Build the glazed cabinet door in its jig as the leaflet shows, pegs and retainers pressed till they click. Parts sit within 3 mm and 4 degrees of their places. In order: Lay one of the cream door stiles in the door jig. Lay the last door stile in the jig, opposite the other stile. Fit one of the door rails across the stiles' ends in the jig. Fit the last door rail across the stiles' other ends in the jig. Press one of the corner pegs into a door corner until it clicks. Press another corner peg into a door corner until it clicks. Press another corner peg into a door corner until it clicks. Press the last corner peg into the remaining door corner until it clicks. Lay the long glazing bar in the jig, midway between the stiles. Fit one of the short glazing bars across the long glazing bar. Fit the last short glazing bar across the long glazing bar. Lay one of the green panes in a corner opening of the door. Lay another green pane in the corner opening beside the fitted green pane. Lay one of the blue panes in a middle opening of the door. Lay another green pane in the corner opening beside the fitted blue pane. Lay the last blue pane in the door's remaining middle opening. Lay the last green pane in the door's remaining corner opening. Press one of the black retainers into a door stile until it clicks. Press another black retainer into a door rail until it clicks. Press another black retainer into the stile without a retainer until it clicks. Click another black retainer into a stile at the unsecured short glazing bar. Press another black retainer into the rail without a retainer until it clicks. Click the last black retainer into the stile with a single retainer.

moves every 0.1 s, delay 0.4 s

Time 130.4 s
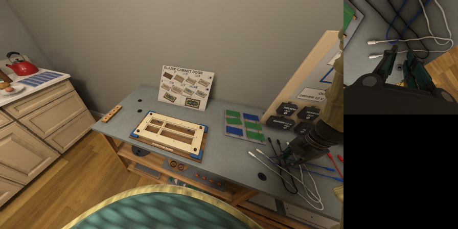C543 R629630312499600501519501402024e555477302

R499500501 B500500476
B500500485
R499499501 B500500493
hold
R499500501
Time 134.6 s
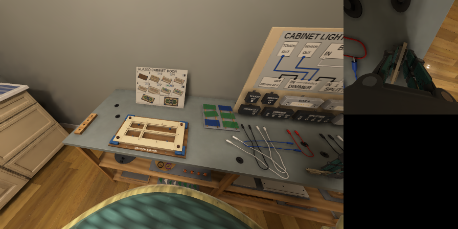C543 R692647306500600500484500401024e607504308

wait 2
R500492500e494497501
R499481500e489492500
R493468502e480484499
R485460504e471478498
R468463510500498500500e459475500
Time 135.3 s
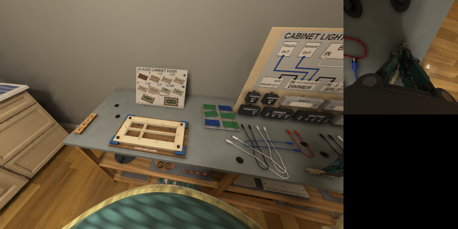C543 R692647306499600500484500401007e606504308

R452472515500496500500e450476502
R443483518499494500500e447480503
R440491519500492500500e450484502
R440497519500490501500
R439500520500488501500
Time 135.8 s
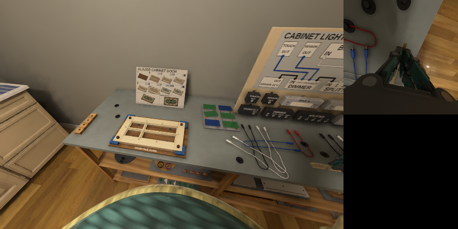C543 R685631308500600501485501401007e594495308

R438500521500486501500e455488496
R438500520500485501500e463484489
R438500520500484501500e471480481
R440500519500484501500e480477476
R440501519500484501500e483479476
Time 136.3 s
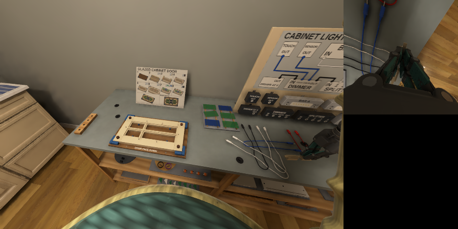C543 R654627318501600501501501400007e567485308

R439500521500484501500e484482478
R438500521500484501500e488484479
R439499521500484501500e488486481
R439500520500484501500e490489483
R439501520500484501500e495490484
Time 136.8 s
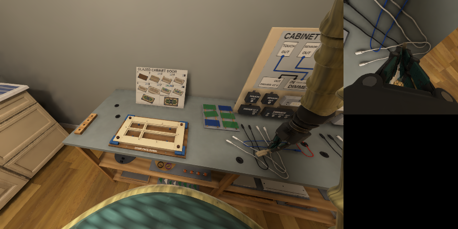C543 R617627330501600500533500406007e547474297

R439500521500484501500e495492488
R439500521501484502500e495494491
R439500521501484502500e498496494
R439500521500484501500e501498496
R439500521500484501500e503499499
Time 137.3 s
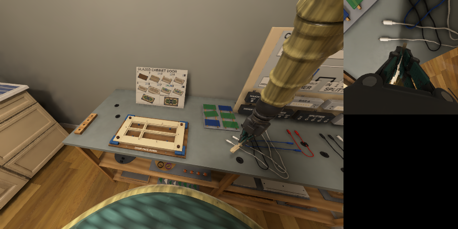C543 R587627339501600500557499418007e541469289

R438500521500484501500e504501503
R439500520500485501500e508503507
R439500521500485501500e508506510
R438501522501484502500e506508513
R438501521500484502500e505511516
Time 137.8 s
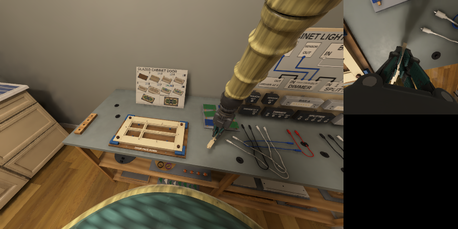C543 R551627351501600500580499441007e537468287

R438500521500485501500e509513519
R439500521500487501500e509516522
R439501521501489501500e509520526
R439503520501491501500e506524529
R442508519500494501500e503528531
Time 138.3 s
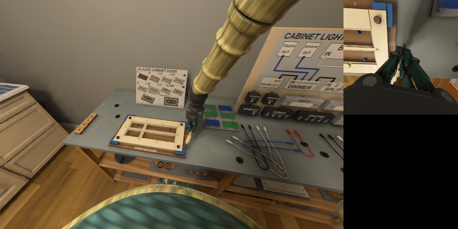C543 R521627361500600500593500463007e538471292

R449513517500496501500e501531532
R462518513e496527526
R477519508501499501500e495522520
R488516504e501516514
R496511501e504511510
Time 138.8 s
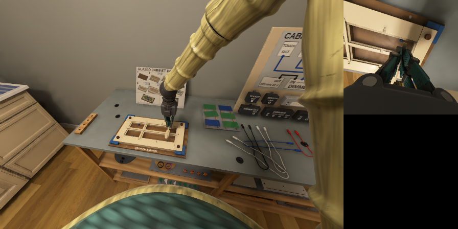C543 R486629372500600500598500482007e539486310

R500505500
R500502500
hold
R500500500
hold
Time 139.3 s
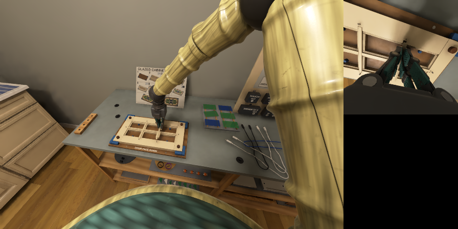C543 R477636375500600500599500484007e539494316

hold
hold
R502500500
hold
R500499500
hold
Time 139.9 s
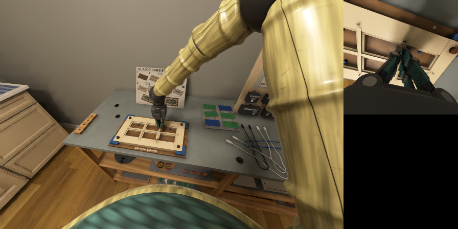C543 R477637375499600500599501484007e539494317

hold
R500501499
R500503499
R499504500
R499505500499500500500
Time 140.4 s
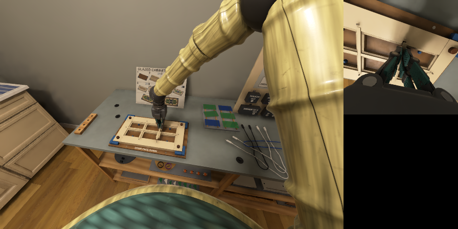C543 R477637375500600500599501484007e539494317

R500505500
R500504500
R500504500
R500504499
R500504500
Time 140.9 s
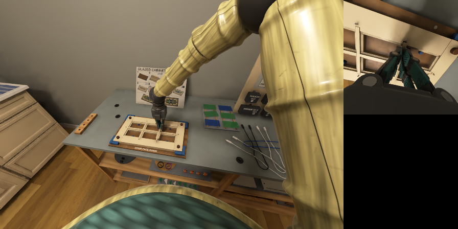C543 R477639375500600500599500484007e539495318

R500504500
R500505500e502504503
R500505500e506505504
R500503500e506504504
hold
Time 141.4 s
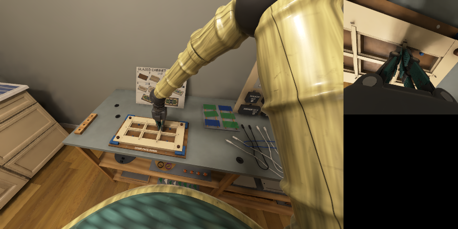C543 R477641375500600500599500484007e538497318

hold
hold
hold
hold
hold
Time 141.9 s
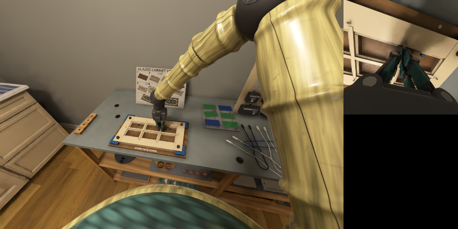C543 R477643375499600500599501484007e539499320

hold
R500500500500500500517
hold
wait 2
R500498500
R501491500
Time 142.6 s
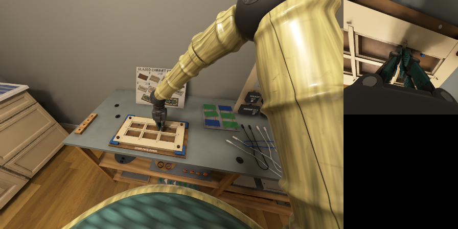C543 R477643375499600500599501484014e539498320

R504483501
R514476505500499500500
R526473511500495500500
R540478517500486500500
R550485520500478500540
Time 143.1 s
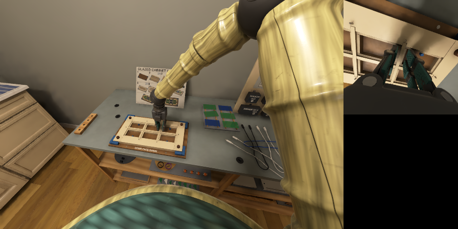C543 R478639375499600500599501484024e541496319

R551493520499472500540e559514505
R548497520499469500538e557519506
R546500520500468500500e552520504
R545500519500468500500e549521502
R546500518500468499500e546521500
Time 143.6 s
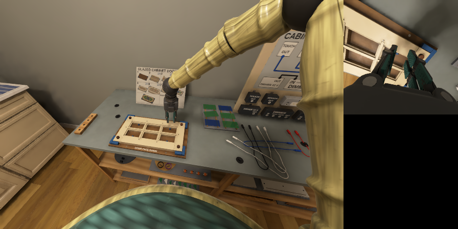C543 R499629384499600500599501514050e565496318

R547500519501468499500e544521498
R546500519501467500500
R546500519500467500500
R546500520500468500500
R546501520500468500500e535524495
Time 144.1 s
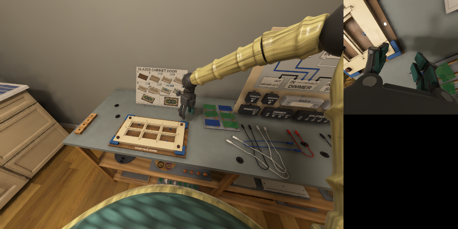C543 R525629395500600500573500568067e592507318

R547501519501468500500e534525494
R547503519501469500500e530524494
R547507519500475500500e525524496
R543512518500482500500e520523499
R532517514501490499500e512519501
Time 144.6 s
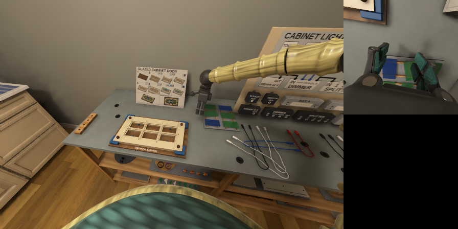C543 R550629405499600500520500598067e613520316

R520518509501496499500
R508515504
R502509501
R500505500
hold
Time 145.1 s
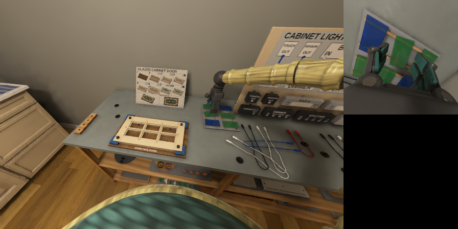C543 R570636414499600500491500600067e622532315

hold
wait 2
R499499500
R498499500
hold
hold
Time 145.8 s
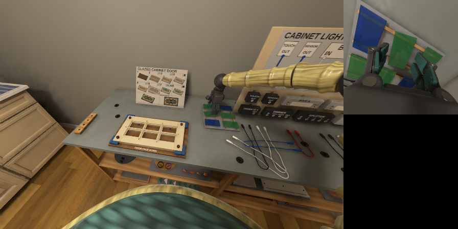C543 R571639414500600501491499600067e622533316

hold
R500505499
R499510499
R499513500
R500511500500499500500
R500509500
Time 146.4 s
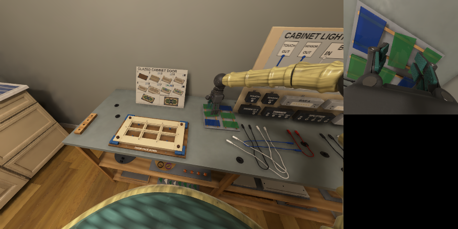C543 R571639414500600501491499600067e622533316

R500506500
R500503500
hold
R500500499500500500479
hold
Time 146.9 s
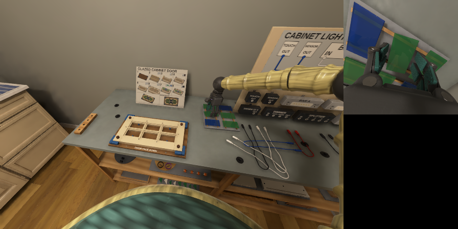C543 R571645414500600501490499600067e621535317

hold
hold
hold
hold
R500494500
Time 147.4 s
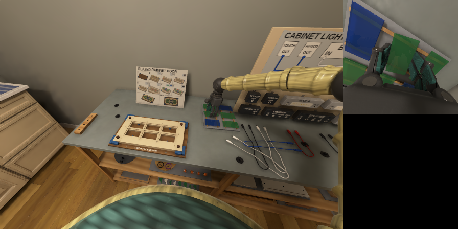C543 R571645414500600501490499600057e621535317

R500487500e503496497
R499478500e503492495
R499473500e501488494
R499472500
R499477500
R499485500
R500491500
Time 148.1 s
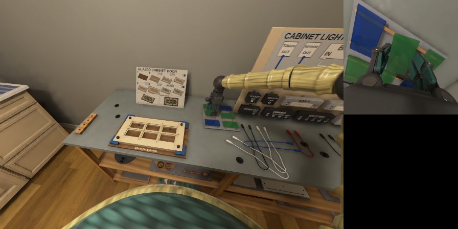C543 R571639414500600501490499600057e622532315

R500496499
hold
hold
hold
B499500505
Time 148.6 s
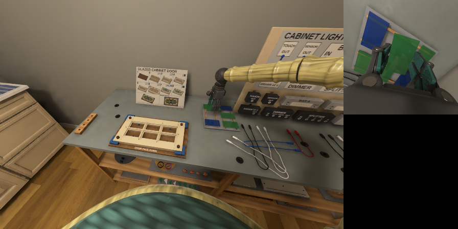C543 R571630414500600501490499600057e622528314

B496500519
R498499501 B492500537
R496499501 B489500550
B488499556
R498499500 B489499554
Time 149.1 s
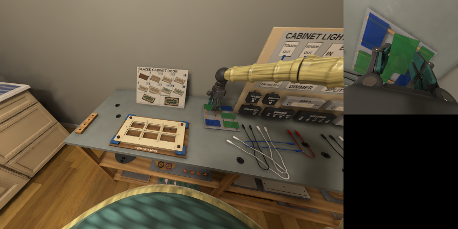C543 R571630414499600501490499600057e622528313

B491500541
R502500500 B495500523
hold
R503500499
R501500499
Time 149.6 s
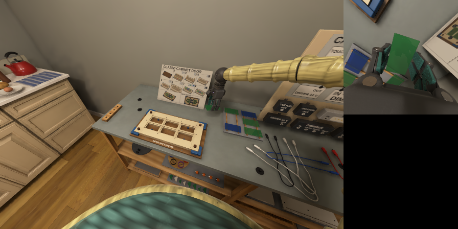C543 R570630414500600500490500600057e621528314

hold
hold
hold
R499500500
R492499497
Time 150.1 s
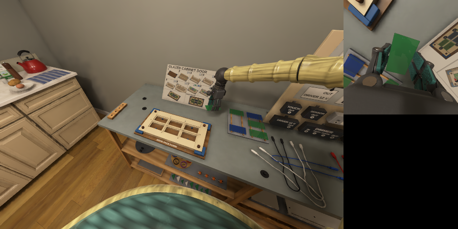C543 R571630414500600501490499600057e622528314

R483498494
R470497490
R459498487500502500500e485491506
R450499484500505500500e480489508
R445499482500507500500e474487510
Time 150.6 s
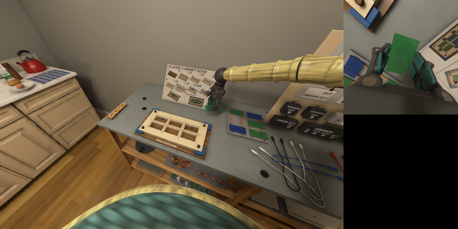C543 R567630412500600501490499600057e620527314

R444499482500508500500e471486510
R443499482500509500500e469487510
R443499481499510501500e467487510
R442500481499510501500e465488510
R443500482500510500500e464489510
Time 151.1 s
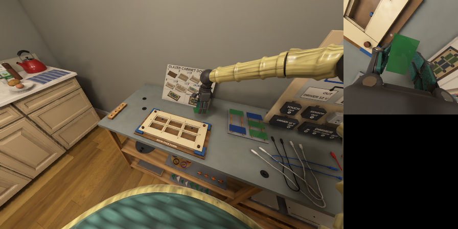C543 R540629404500600501500499600057e608520318

R443500482500510500500e462490509
R443499482500510501500e460490508
R444500481500510501500e459490507
R444501481500510500500e457492507
R444504482500509500500e457496507
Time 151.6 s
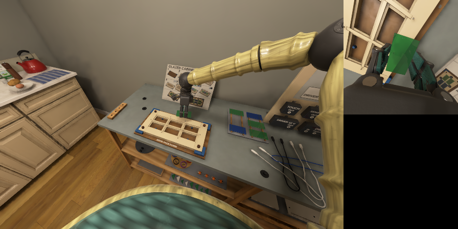C543 R509629394500600500519500598057e588514324

R448509484500507500500e459500507
R455513486500505501500
R469517490
R481518493
R490516497
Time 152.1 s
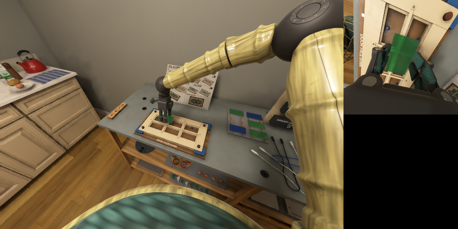C543 R482630385500600500534500594057e569510327

R497511499
hold
hold
R500499500
R500500500
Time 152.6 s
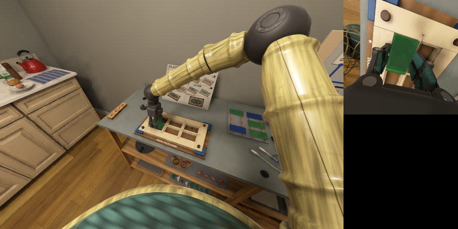C543 R469639381499600500537500593057e555513330

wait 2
R500500500
R500502500500501500500
R500503499
R500503499
R500503500
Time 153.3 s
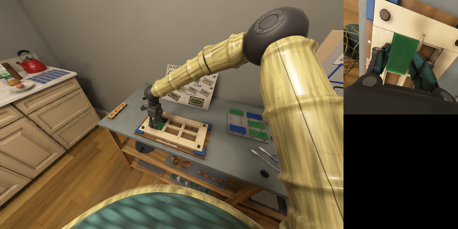C543 R469640381499600500537500593057e555514331

R500503500
R500502500
R500500500
hold
hold
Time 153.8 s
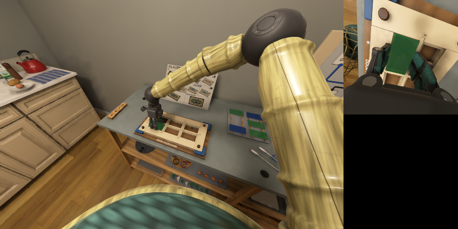C543 R469642381499600500538500592057e554515331

hold
hold
hold
R500500500500500500510
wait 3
R500498499
R501491500
R505483501
R517476504
